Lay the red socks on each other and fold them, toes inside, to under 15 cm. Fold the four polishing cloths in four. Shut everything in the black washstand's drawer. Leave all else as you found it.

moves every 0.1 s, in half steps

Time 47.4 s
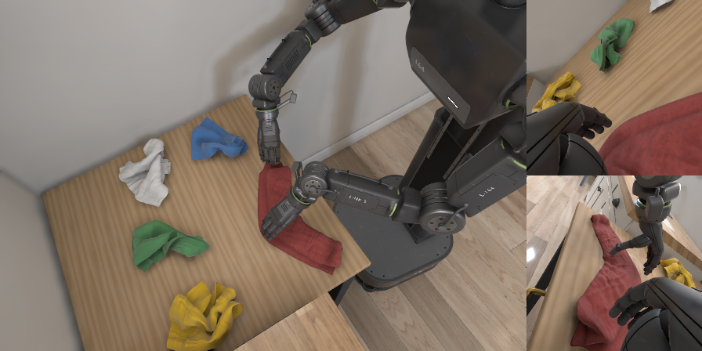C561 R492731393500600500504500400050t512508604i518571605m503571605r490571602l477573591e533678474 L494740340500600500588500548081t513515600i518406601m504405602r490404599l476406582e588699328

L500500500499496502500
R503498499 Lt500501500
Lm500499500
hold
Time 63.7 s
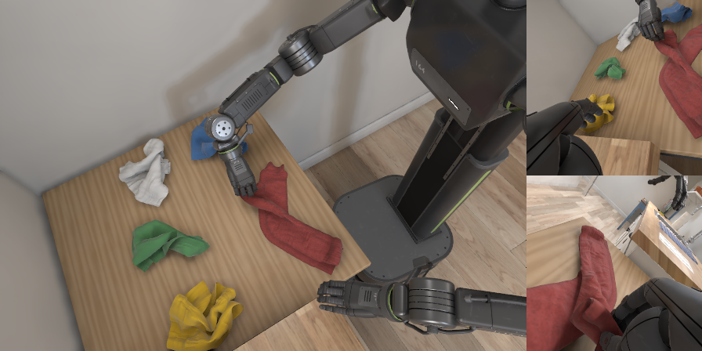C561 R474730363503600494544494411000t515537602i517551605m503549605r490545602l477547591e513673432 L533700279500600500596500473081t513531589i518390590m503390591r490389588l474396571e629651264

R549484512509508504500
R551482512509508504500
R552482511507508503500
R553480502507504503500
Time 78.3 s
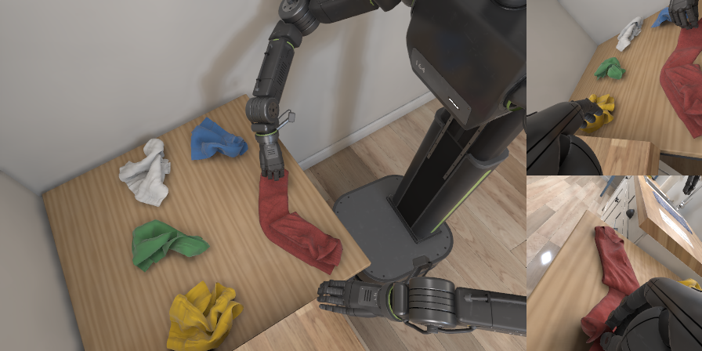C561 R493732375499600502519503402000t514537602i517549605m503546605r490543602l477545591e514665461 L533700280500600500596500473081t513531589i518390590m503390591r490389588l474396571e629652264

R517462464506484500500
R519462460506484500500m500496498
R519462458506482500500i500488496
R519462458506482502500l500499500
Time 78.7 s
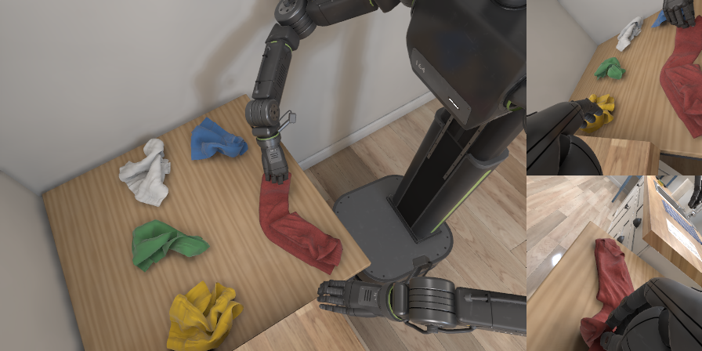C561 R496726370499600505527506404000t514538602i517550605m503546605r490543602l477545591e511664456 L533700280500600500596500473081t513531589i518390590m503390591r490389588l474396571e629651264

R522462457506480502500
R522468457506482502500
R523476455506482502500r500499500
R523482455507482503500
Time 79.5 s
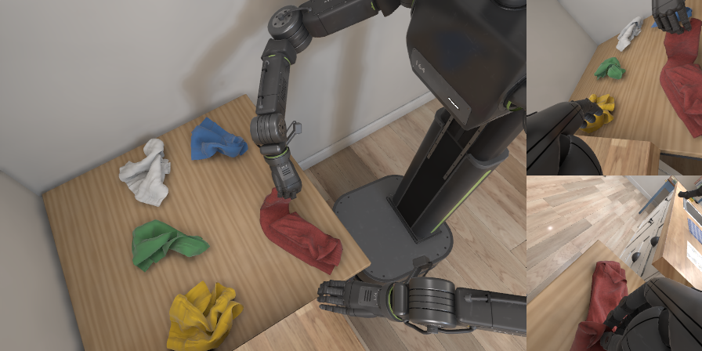C561 R502718354493599512546514412000t514538602i518549606m503546605r490542602l477544591e507662440 L533700279500600500596500473081t513531589i518390590m503390591r490389588l474396571e629651264

R525486454507482503500
R526494452507482505500
R530504449507480505500
R530512448508480508500
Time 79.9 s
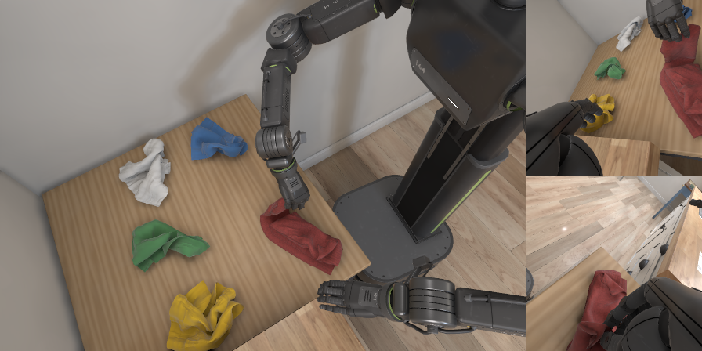C561 R506717346490598516554519418000t514538602i518549606m503546605r490542602l477544591e506661430 L533700279500600500596500473081t513531589i518390590m503390591r490389588l474396571e629651264

R531516446508478508500
R533516447508478508500
R532518448508478506500
R531520450506482507500
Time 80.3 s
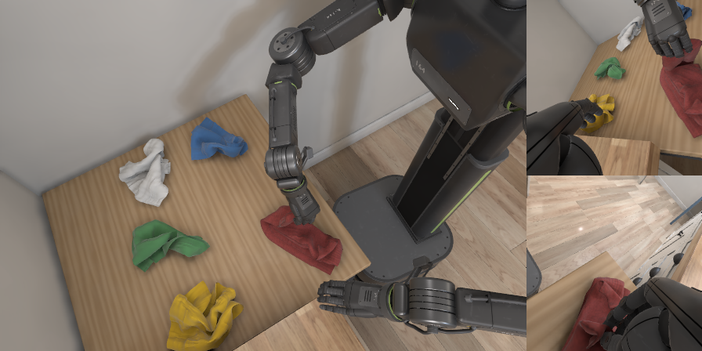C561 R510720339485597518562524425000t514538602i518549606m503546605r490542602l477544591e508661418 L533700279500600500596500473081t513531589i518390590m503390591r490389588l474396571e629651264

R529526456506484507500
R528528459506484507500
R525530461508484508500
R525530461507484509500
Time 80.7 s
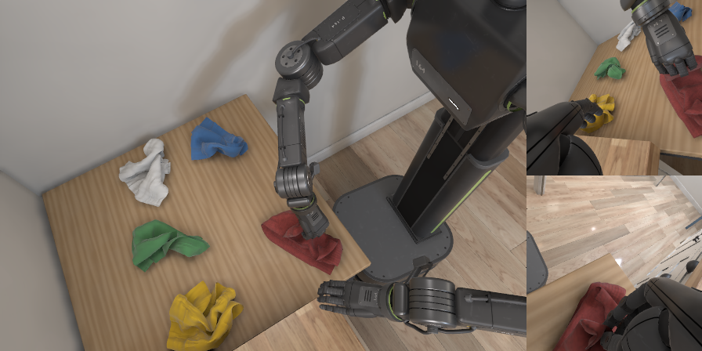C561 R515725330479596521568529433000t514538602i518549606m503546605r490542602l477544591e512662407 L533700279500600500596500473081t513531589i518390590m503390591r490389588l474396571e629652264

R527530461507486509500
R525530467505488509500
R520532472504490506500
R519534475504492506500
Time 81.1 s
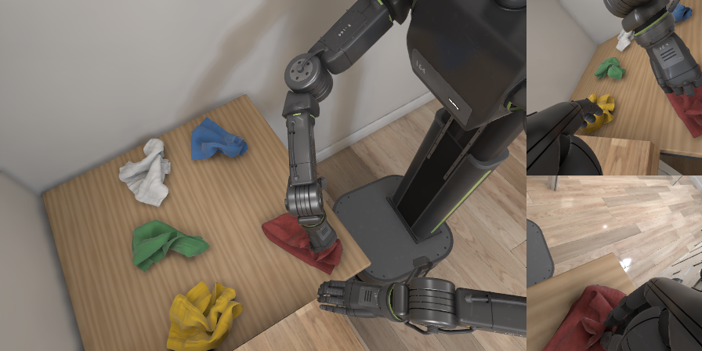C561 R518730324474594523571535439000t514538602i518549606m503546605r490542602l477544591e517663398 L534700279500600500596500473081t513531589i518390590m503390591r490389588l474396571e629652264

R517532479502494505500
R512522486
R508512492
hold
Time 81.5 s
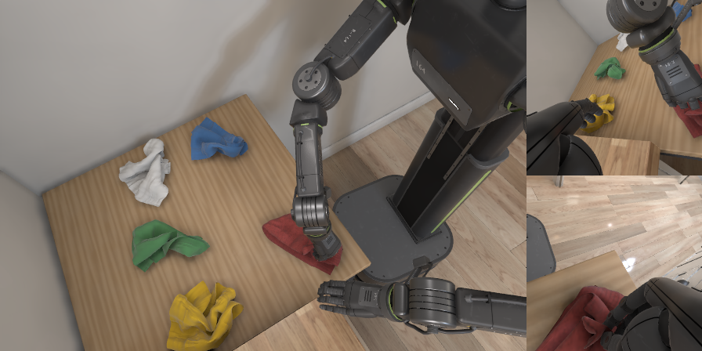C561 R520734321471593523572537442000t514538602i518549606m503546605r490542602l477544591e521665394 L533700279500600500596500473081t513531589i518390590m503390591r490389588l474396571e629652264

hold
hold
hold
R506504502
R510508502
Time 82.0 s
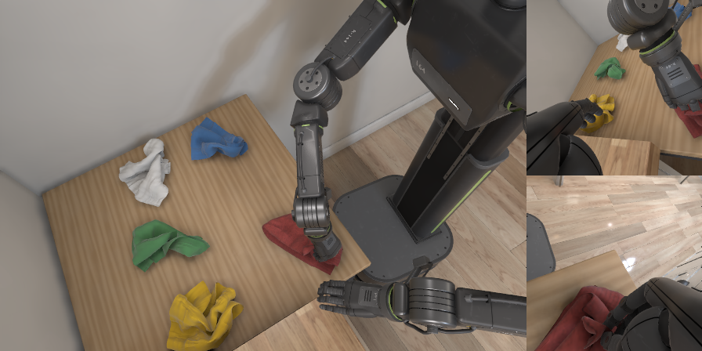C561 R520735321471593523572537442000t514538602i518549606m503546605r490542602l477544591e521665393 L533700279500600500596500473081t513531589i518390590m503390591r490389588l474396571e629652264

R514512502
R514512502
R514514502
R514514502
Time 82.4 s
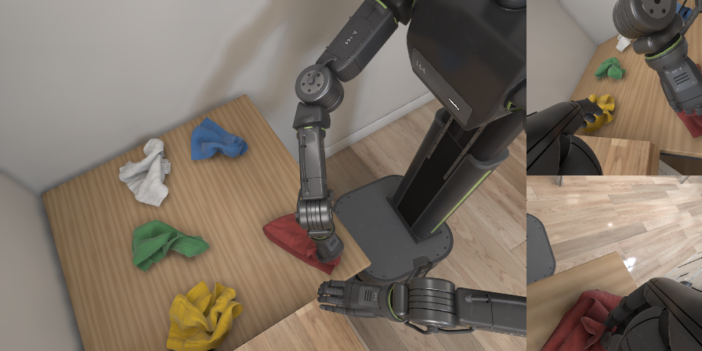C561 R522737321471593523572537442000t514538602i518549606m503546605r490542602l477544591e522666393 L533700279500600500596500473081t513531589i518390590m503390591r490389588l474396571e629652264

R511510500t501509497i499491497m501497499r500502500l500501500
Rt499499500i499497499m500501500r500506500l499505500
R504500500t499492502i499501500m500503501r500507500l500505500
Rt499490502m500503500r500506500l500506500
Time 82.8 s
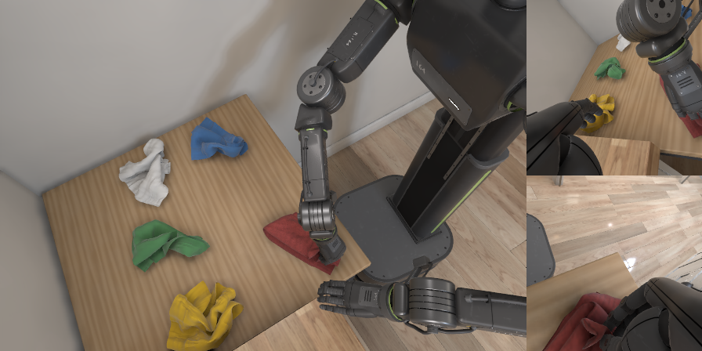C561 R523738320471593523572537442002t513534603i518549605m503548605r490548602l477548591e523667392 L533700279500600500596500473081t513531589i518390590m503390591r490389588l474396571e629652264

Rt499490502m500503500l500504500
Rt500494501i500502500m500503500r500503500l500504500
Ri500503500m500503500r500503500l500504500
Ri500502500
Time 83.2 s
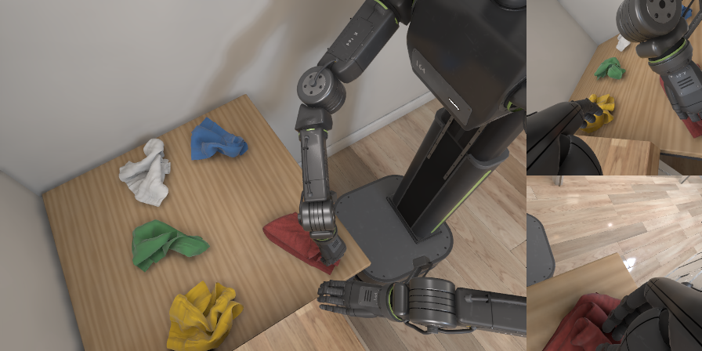C561 R523738320471593523572537442012t513527605i518551606m503552605r490552602l477553591e523667392 L533700279500600500596500473081t513531589i518390590m503390591r490389588l474396571e629652264

hold
Rt500498500i500502500m500502500r500502500l500502500
R504498502r500502500l500502500
Ri500502500r500502500
hold
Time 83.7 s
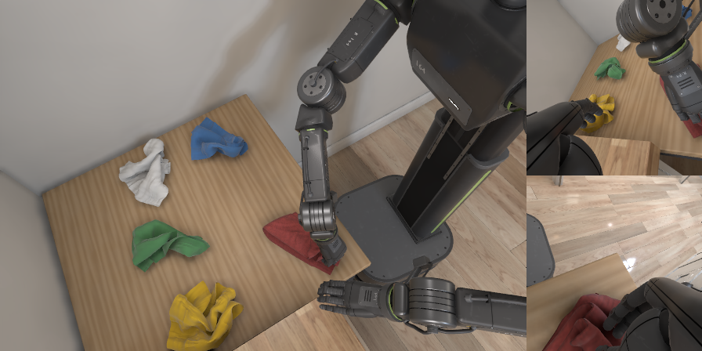C561 R524738320471593523572537442017t513525605i518554606m503554605r490554602l477556591e523667392 L533700279500600500596500473081t513531589i518390590m503390591r490389588l474396571e629652264

Rt500498500i500502500m500502500r500502500l500502500
Rt500497500i500503500m500503500r500502500l500502500
R502498501t500498500i500502500m500502500r500502500l500502500
hold
Rt500498500i500502500m500502500r500502500l500502500
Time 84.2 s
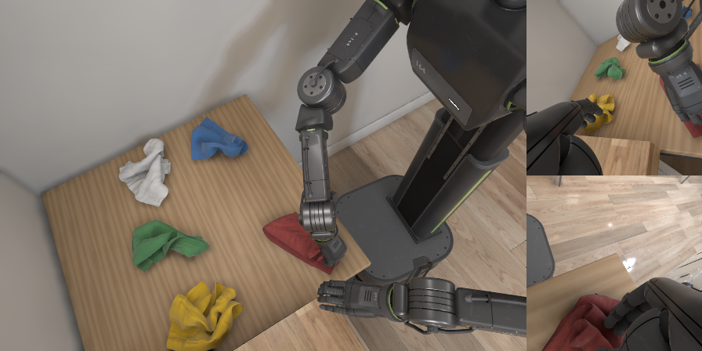C561 R524738320471593523572537442021t512522605i518556606m503556605r490557602l477558591e524667392 L533700279500600500596500473081t513531589i518390590m503390591r490389588l474396571e629652264

Rr500503500l500503500
Rt500498500i500502500m500502500r500502500l500502500
hold
R501494503t500498500i500502500m500502500r500501500l500501500
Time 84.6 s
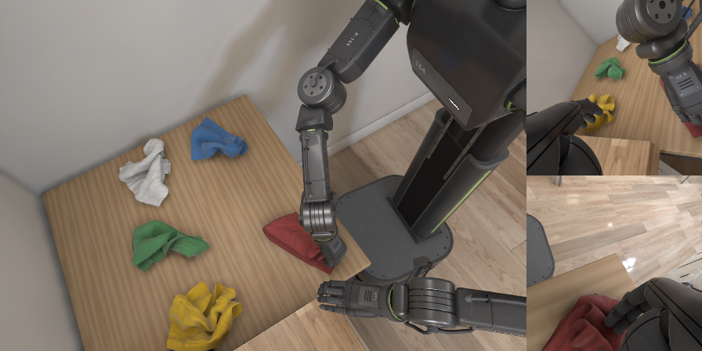C561 R524738320471593523572537442025t512521605i518558606m503558605r490559602l477560591e524667392 L533700279500600500596500473081t513531589i518390590m503390591r490389588l474396571e629652264

R500476504496504494500e485488509
R498456506491508490500t500498500r500502500l500502500
R494442508488510486500i500501500m500501500
R491438511487512484500t500498500i500502500m500502500r500502500l500502500
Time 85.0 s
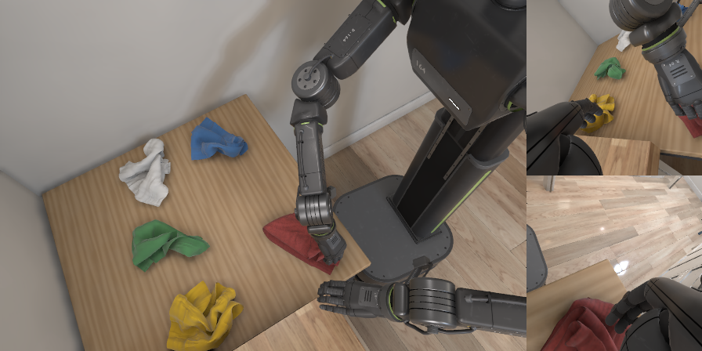C561 R523732320476595520572531437029t512519605i518560606m503560605r490561602l477562591e520665395 L533700279500600500596500473081t513531589i518390590m503390591r490389588l474396571e629652264

R478444528485520485500
R465454544484526487500t500498500i500502500r500502500l500502500
R454464559483532489500m500501500
R450468564483534489500t501498500i500502500m500502500r500502500l500502500
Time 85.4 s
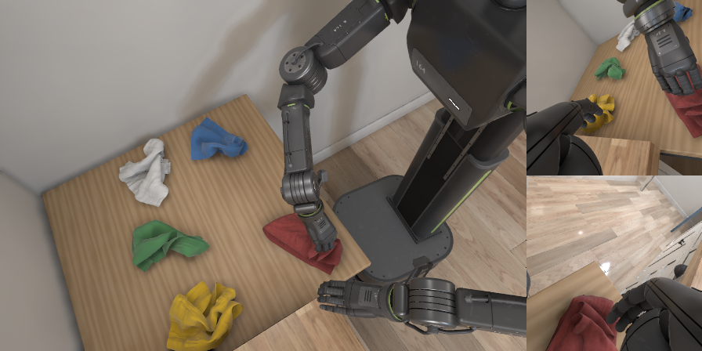C561 R518725326486598514564520426032t512517605i518562606m503562605r490563602l477564591e513664407 L533700279500600500596500473081t513531589i518390590m503390591r490389588l474396571e629651264

R448470567485534489500t501498500
R448470567485534489500t500498500m500502500l500502500
R448470567485534489500t500498500i500501500r500502500e479496597
R448470567485536489500t500498500i500502500m500502500r500502500l500502500
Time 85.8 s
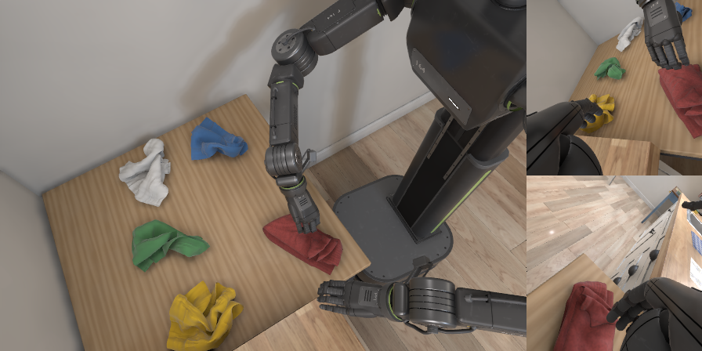C561 R510720336493600508549510414036t513515605i518564606m503564605r490565602l476566592e509665423 L533700279500600500596500473081t513531589i518390590m503390591r490389588l474396571e629651264

R448470567485536489500t500498500r500502500
R449472566485536489500t500498500i500502500m500502500r500502500l500502500
R451476560484536491500t500498500
R456482555486538497500t500498500i500502500m500502500r500502500l500502500
